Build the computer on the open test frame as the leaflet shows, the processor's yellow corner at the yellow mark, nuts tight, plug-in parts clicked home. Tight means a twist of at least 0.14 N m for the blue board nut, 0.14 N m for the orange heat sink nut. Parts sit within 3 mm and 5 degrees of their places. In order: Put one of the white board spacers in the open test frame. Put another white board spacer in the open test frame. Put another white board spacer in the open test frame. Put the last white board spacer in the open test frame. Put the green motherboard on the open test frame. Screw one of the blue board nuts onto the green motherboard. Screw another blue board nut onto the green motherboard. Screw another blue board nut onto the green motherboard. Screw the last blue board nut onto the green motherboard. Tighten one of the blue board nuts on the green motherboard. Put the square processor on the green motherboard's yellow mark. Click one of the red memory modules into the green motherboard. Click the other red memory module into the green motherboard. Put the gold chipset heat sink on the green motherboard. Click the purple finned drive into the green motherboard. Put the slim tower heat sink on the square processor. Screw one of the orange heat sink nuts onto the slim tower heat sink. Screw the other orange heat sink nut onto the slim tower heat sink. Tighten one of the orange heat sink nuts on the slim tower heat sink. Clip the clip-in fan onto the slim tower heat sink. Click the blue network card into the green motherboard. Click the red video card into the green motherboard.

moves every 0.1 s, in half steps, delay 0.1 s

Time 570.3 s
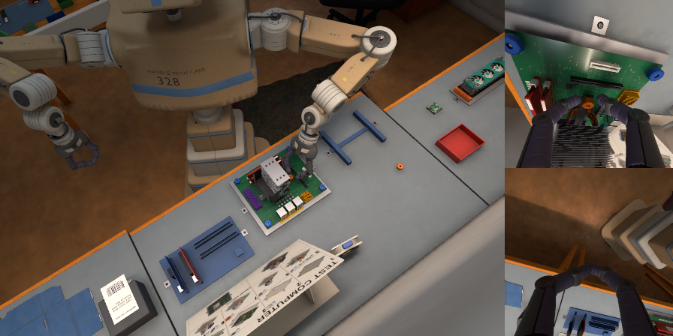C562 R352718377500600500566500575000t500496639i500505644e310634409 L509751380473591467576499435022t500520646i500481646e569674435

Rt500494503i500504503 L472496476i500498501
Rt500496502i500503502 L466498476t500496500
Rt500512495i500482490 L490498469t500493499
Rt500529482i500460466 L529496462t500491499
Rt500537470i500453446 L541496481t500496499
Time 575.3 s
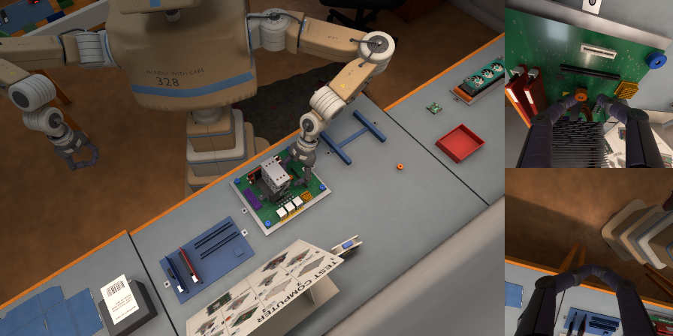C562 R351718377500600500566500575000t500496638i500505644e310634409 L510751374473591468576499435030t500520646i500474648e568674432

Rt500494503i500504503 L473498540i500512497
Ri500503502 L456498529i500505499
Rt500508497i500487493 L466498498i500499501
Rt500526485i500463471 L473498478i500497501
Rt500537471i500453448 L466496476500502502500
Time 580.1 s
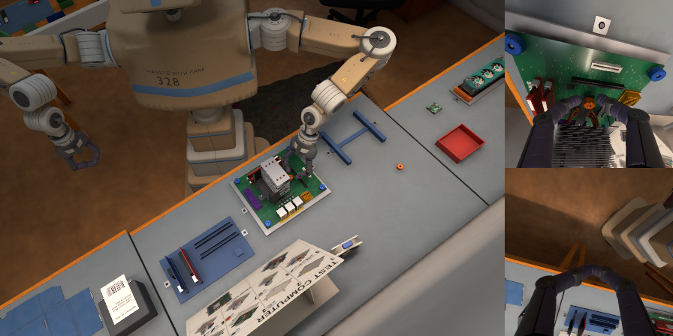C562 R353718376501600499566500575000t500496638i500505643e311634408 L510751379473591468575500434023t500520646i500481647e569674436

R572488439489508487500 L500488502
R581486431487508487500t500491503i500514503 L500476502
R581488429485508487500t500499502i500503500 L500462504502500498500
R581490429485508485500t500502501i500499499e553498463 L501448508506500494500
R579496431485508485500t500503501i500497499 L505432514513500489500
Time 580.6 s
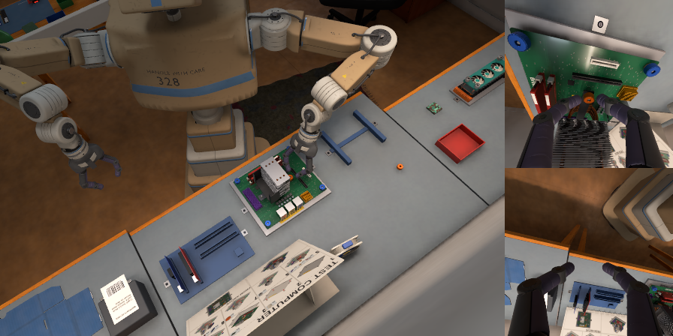C562 R372716359510599490571500571043t500470644i500529649e322633398 L511747379473591468575499434023t500520646i500481647e569672436

R570504438485508487500t500503501 L510418525523500481500e477440450
R553510451487506489500i500498499 L516408531532500474500e464410437
R534514468491504491500t500502500i500498499 L520402533536500468500e450378441
R517512485 L518416531532498470500e445378458
R504502496496500498500t500501500i500499500 L515438523524498477500e453404477
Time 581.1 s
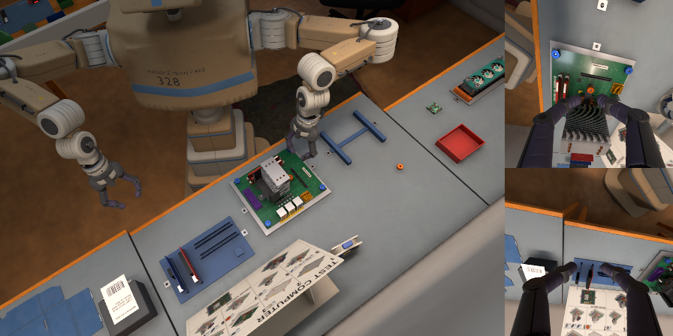C562 R389718344519596479575500566036t500474646i500526647e333635390 L515726385490599488575500434023t500520646i500481647e563654425

Ri500499500 L509464517515500487500e467444486
L503484508
Rt500501501
R500496502i500499500
hold
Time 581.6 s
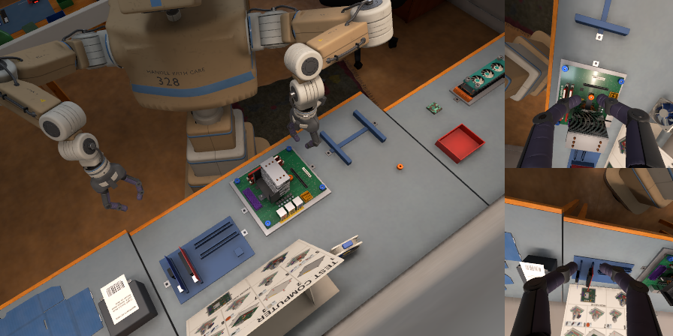C562 R390718343520595477575500566033t500475646i500525647e333636390 L517718389500600499576499435023t500520646i500481647e557641423

Rt500501500 L498496502
hold
hold
R496498502
hold
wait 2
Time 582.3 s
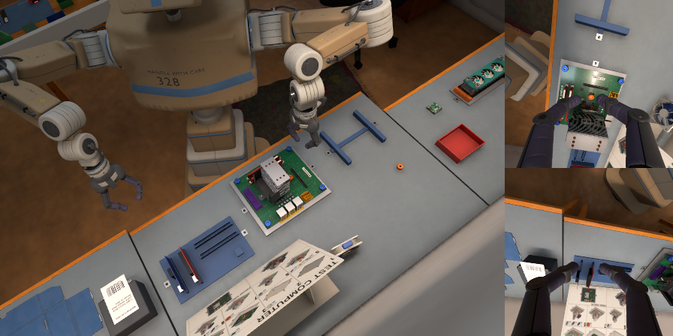C562 R390718343520595477575500566031t500476646i500524647e333636390 L517718389500600499575499434023t500520646i500481647e557641423

hold
B501501505
B502504514
B503507524
B504509534
R504496504 B506511543
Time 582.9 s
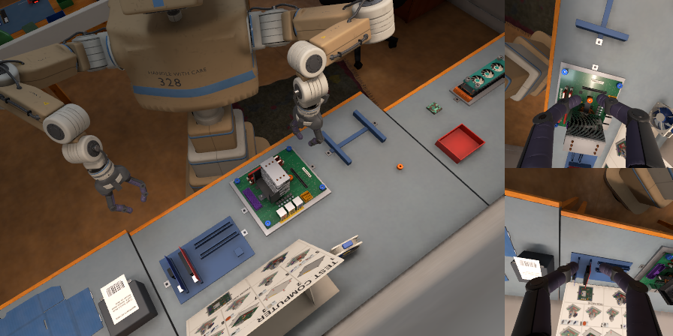C562 R395718341521595478572500569031t500476646i500524647e337636385 L521718391500600499578499437023t500520646i500481647e559641427

B507514551
B507516558
B508518565
B509520572
B509521577
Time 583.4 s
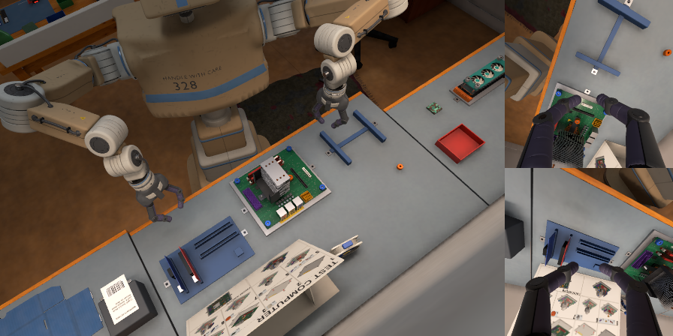C562 R427718334525595483558500582031t500476646i500524647e361636367 L540718408500600499589499454023t500520646i500481647e571641450

B509522579
B510522582
B510523585
B510523583
B510523582
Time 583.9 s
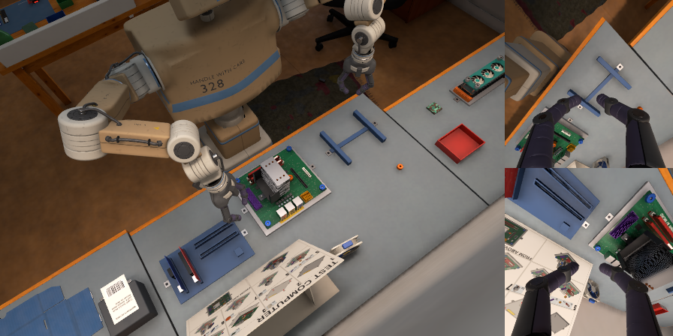C562 R476718336528595490531500595031t500476646i500524647e403636347 L563718439500600500598500481023t500520646i500481647e580641489

B510522580
B509521577
B508520572
B508518564
B507516558
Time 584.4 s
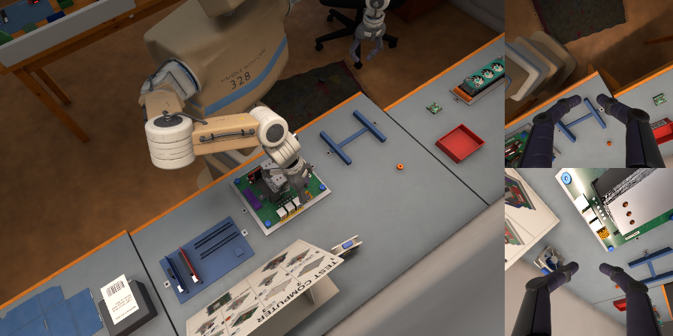C562 R521718351530595499503500600031t500476646i500524647e448636341 L575718475500600500599500510023t500520646i500481647e577641527

B506514552
B505511544
B505509534
R496498498 B504507524
B502504514
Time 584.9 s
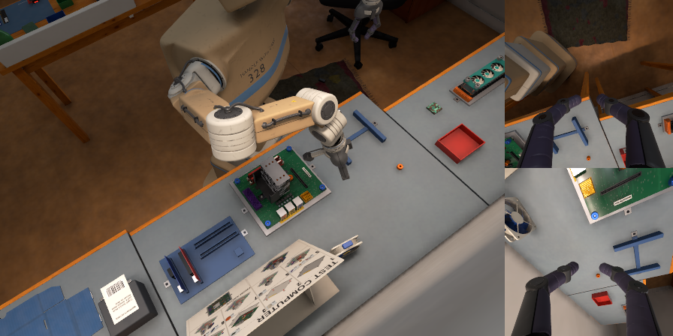C562 R546718367530595504485500599031t500476646i500524647e476636344 L577718498501600500596500528023t500520646i500481647e570641550

hold
hold
hold
hold
hold
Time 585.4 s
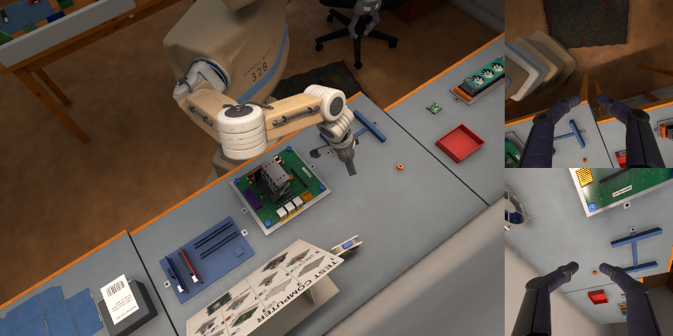C562 R549718369530595505483500598031t500476646i500524647e480636345 L577718501501600500595499530023t500520646i500481647e569641553

R509506504501500497500 Lt500501500i500499500
R525518509502502495500
R546532519501504493500
R565546525501504488500
R579556531501504486500
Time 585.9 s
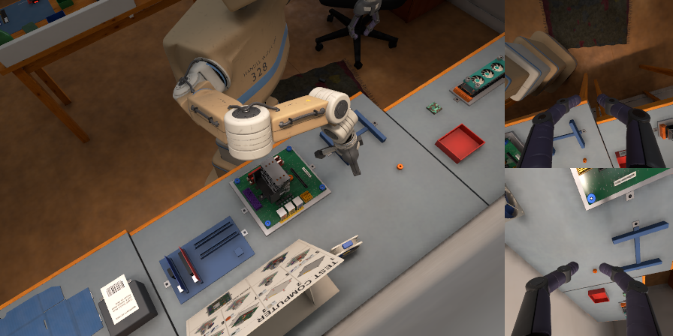C562 R555722371532594505484500599031t500476646i500524647e484639346 L577718501501600500595499530025t500521646i500480647e569641553

R585560532502506483500
R587562533502506483500
R587560533501506481500
R587560533501506481500
R587560533501506481500
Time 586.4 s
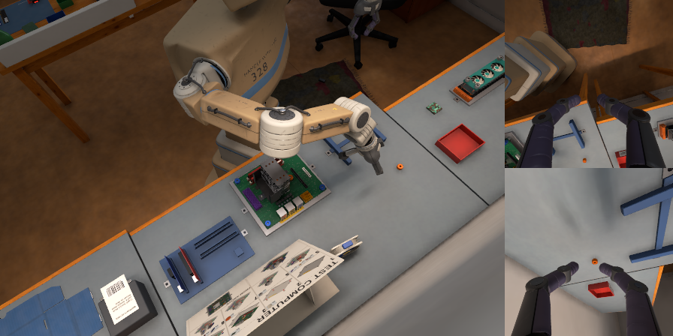C562 R578738379544590505489500599031t500476646i500524647e500653355 L577718501501600500595499530025t500521646i500480647e569641553

R583558529501506484500
R573552527501506484500
R556540520500504487500
R534524514500502491500
R514508506
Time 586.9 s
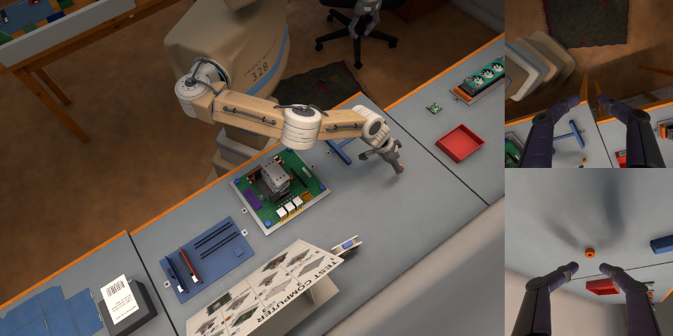C562 R599753387555583504493500600031t500476646i500524647e511671370 L578718502501600500595499530025t500521646i500480647e569641553

R503500501
hold
hold
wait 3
L495496498
hold
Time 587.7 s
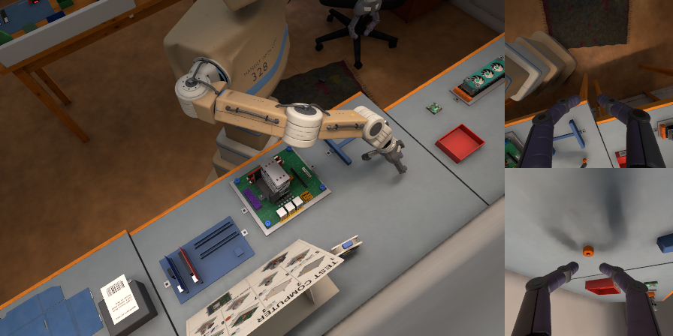C562 R602754387557582503494500600031t500476646i500524647e512673373 L577718501501600500595500530025t500521646i500480647e569641553

hold
hold
R497506499
R497516499501500497500
R496526497
R496530497
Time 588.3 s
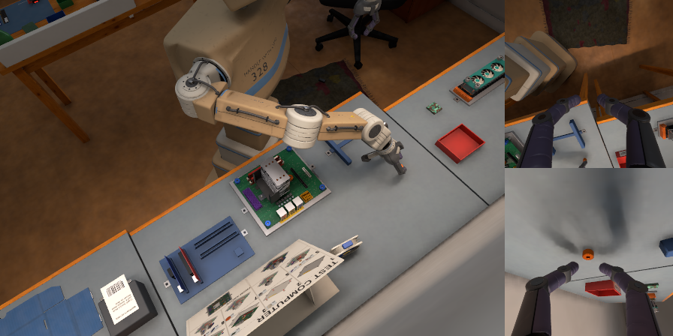C562 R602757387557582504494500600031t500476646i500524647e512675373 L577718501501600500595499530025t500521646i500480647e569640553

R496522500
R496512500
hold
hold
hold
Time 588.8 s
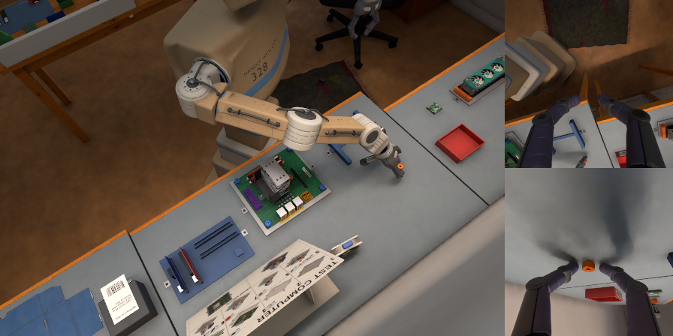C562 R602762387558582504494500600031t500476646i500524647e512679374 L577718501501600500595499530025t500521646i500480647e569640553

R497498499
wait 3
Rt500506500i500494500
hold
Rt500506500
Rt500506500i500494500
Rt500506500i500494500
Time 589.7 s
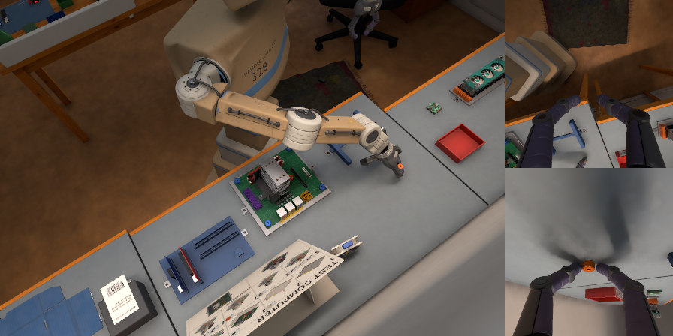C562 R602762387558582504494500600020t500482646i500519647e512679374 L577718501501600500595499530025t500521646i500480647e569640553

Rt500506500i500494500
Rt500502499i500496498
R496498500t500505497i500491496
Rt500508496i500486494
Rt500507497i500490496
Rt500504498i500494498
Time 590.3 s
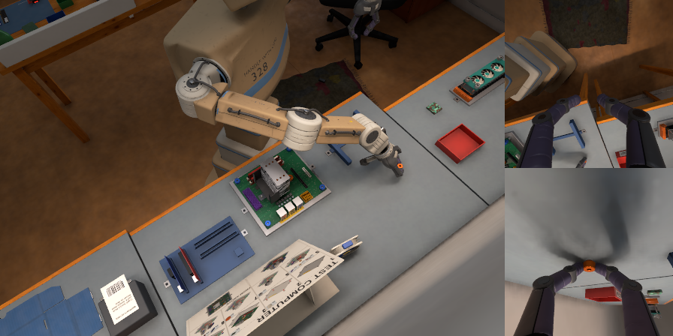C562 R602762387558582504494500600014t500485646i500515647e512679374 L577718501501600500595500530025t500521646i500480647e569640553

hold
Rt500504499
hold
hold
R497490499t500507497i500490496
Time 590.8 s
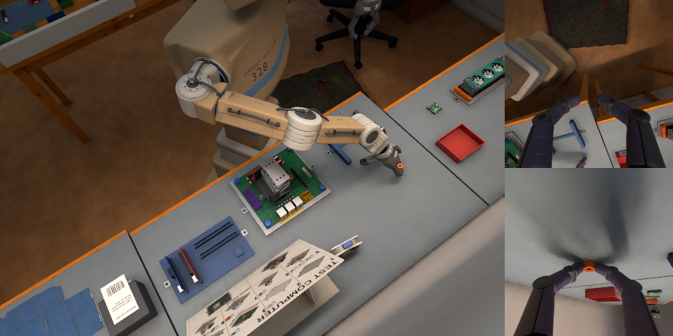C562 R602762387558582504494500600015t500485646i500516647e512679374 L577718501501600500595499530025t500521646i500480647e569640553

R497484499t500508497i500489496
R495476498t500509497i500488496e505480502
R495472498t500508497e502478499
R496474500
R496482500
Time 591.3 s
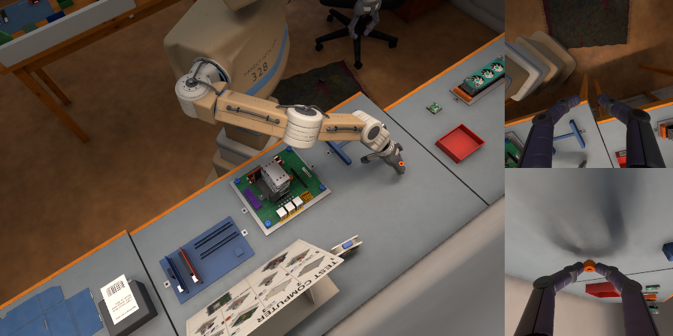C562 R602757387558582504494500600014t500486646i500516647e512675373 L577718501501600500595500530025t500521646i500480647e569640553

R497488499
hold
hold
hold
B499500496
B497502484
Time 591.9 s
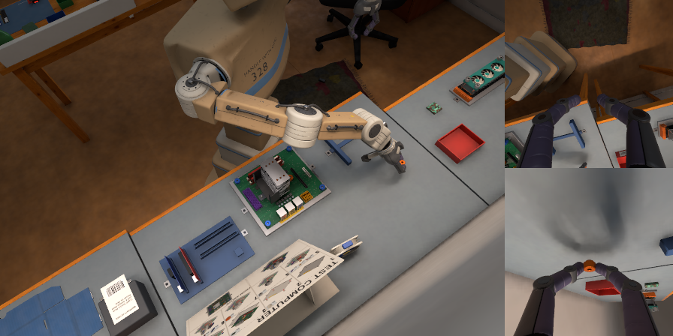C562 R602756387558582504494500600014t500486646i500516647e512674373 L577718501501600500595500530025t500521646i500480647e569640553

B494503466
B491504450
R495496499 B489505440
B488506433
B489506436
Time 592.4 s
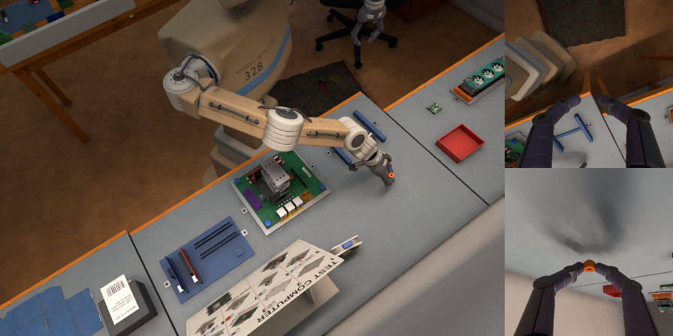C562 R588756373558582496508500600014t500486646i500516647e497673371 L579718490501600500599499517025t500521646i500480647e578640542

B490505443
B491504454
B495502472
hold
hold
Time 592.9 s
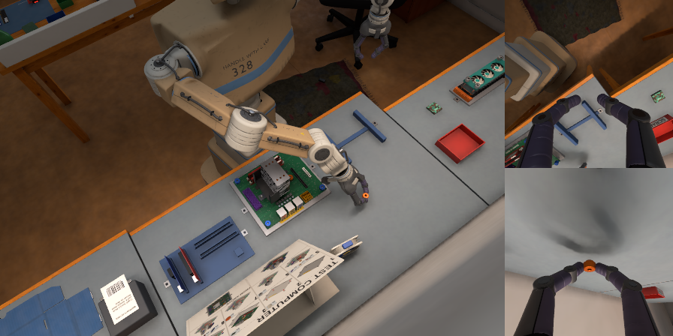C562 R566756358556582485526500597014t500486646i500516647e477674372 L579718474501600500600499498025t500521646i500480647e587640525

hold
hold
hold
hold
hold
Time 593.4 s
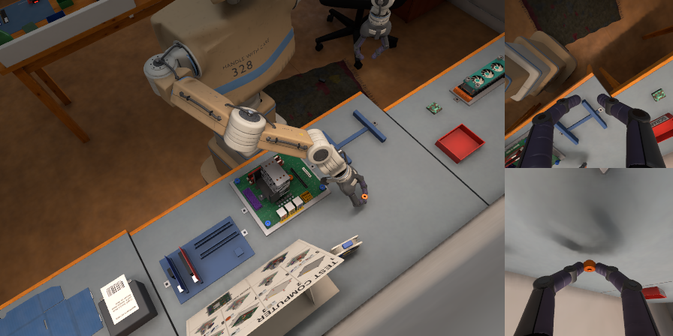C562 R566756357556582485526500597014t500486646i500516647e476674372 L579718473500600500600499498025t500521646i500480647e587640525

R487494493500498500500
R476492485500494500500
R458488471500490500500
R444484460500486500500
R435482455501482499500t500508497i500486495
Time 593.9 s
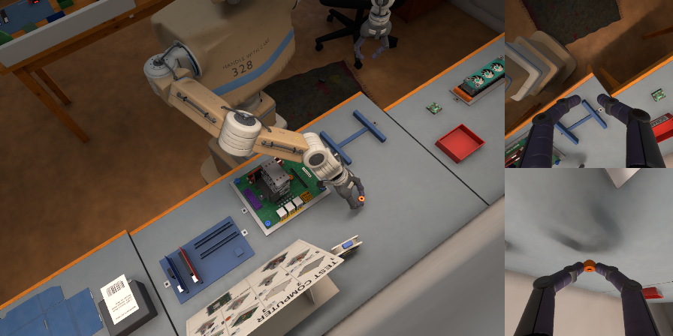C562 R562755354556582487522500598014t500486646i500516647e472672367 L579718473500600500600500498025t500521646i500480647e587640525

R430480455500478500500i500487495
R428478456500478500500
R428476462500478500500
R426474465501476501500
R426474468501476501500i500486495
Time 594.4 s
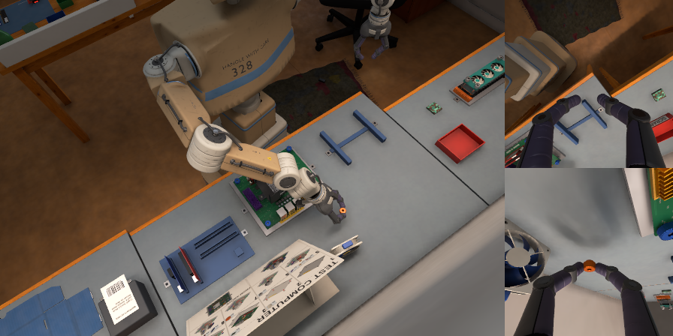C562 R544750343558581497504501600014t500485646i500516647e454666354 L579718473500600500600500498025t500521646i500480647e587641525

R424472472501476499500t500510496i500484493
R422470478501476499500t500512495i500481492e429494476
R422468483500478500500t500514494i500479490e432492482
R422466486501478501500t500515493i500477489e437488487
R422466489501476501500t500517493i500475488e442486491
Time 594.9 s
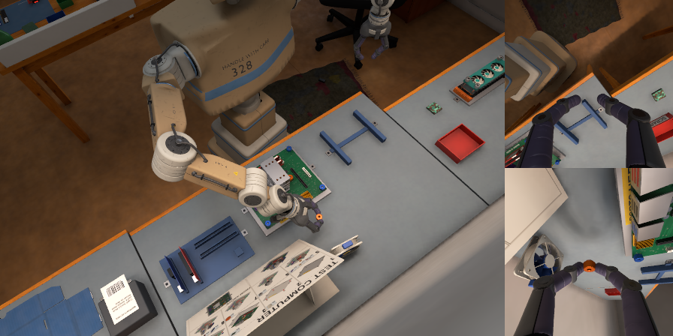C562 R525743336558581510483500599013t500486646i500515646e435661347 L579718473500600500600500498025t500521646i500480647e587641525

R421468493500476500500t500517492e443488496
R422472500500478500500
R422478506500478503500
R421484513500476503500e448500500
R424494522501476501500e449504501
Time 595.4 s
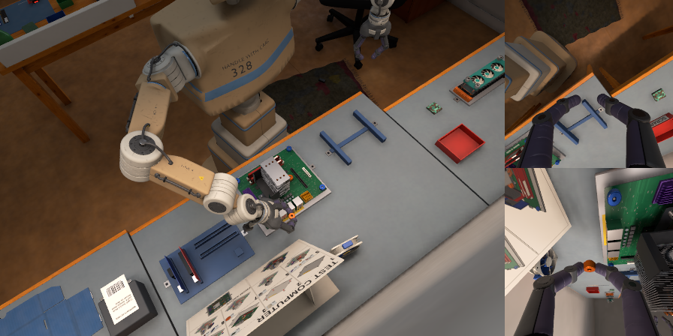C562 R504736335554581521463500593012t500486646i500515646e418657346 L579718473501600500600499498025t500521646i500480647e587641525

R427508530501478501500e453510503
R432518540500480500500e453516505
R442528547500486500500e458524507
R447534552501490501500t500511495i500482492e461522507
R455538553t500509497i500484494e463520507
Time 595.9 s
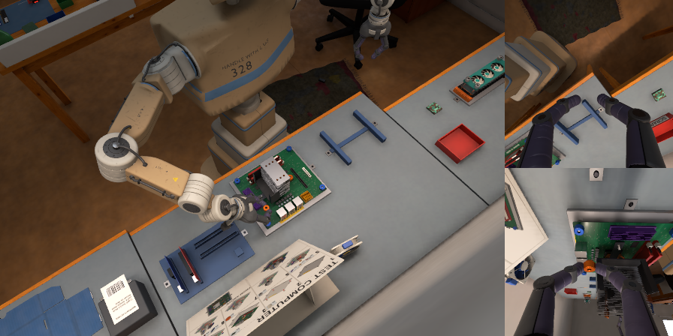C562 R486739344549581531447501585012t500486646i500515646e404661348 L579718473501600500600499498025t500521646i500480647e587641525

R463536550500498500500t500507498i500488496
R473528540
R481518526t500508497
R489508514
hold
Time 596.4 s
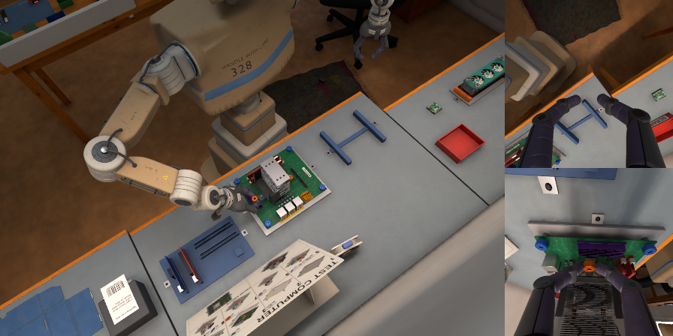C562 R477748355549581532445500583014t500485646i500515647e395665350 L579718473501600500600499498025t500521646i500480647e588640525

hold
hold
hold
hold
R501498501
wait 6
R503496503
